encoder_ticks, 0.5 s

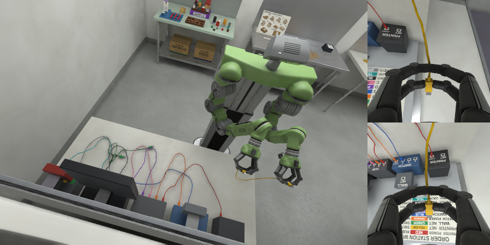R joints -41 -6 64 93 88 140 58, 515 -12 324, 76 -10 -64, 14 99 0, 0, tips 19 -5 129, 18 4 129, -18 13 130, -18 -13 130. L joints -2 -33 83 101 127 126 50, 514 216 325, 76 11 -64, -14 99 0, 0, tips 18 6 129, 18 -3 129, -18 -12 130, -18 14 130. Torso joints 724. Base. Camera 893 -345 1124, -59 -3 -81, -23 96 14
1581,1984,2776,3110,3052,3644,2712,0,19,-5,129,18,4,129,-18,13,130,-18,-13,130,2024,1676,2992,3192,3497,3485,2621,0,18,6,129,18,-3,129,-18,-12,130,-18,14,130,724,0,0,2048

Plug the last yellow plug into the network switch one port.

1582,1983,2774,3111,3054,3643,2713,0,18,15,111,18,-26,101,-18,-20,102,-18,21,101,2023,1677,2990,3193,3497,3484,2623,1,18,-14,112,18,27,100,-18,20,101,-18,-19,101,724,0,0,2048
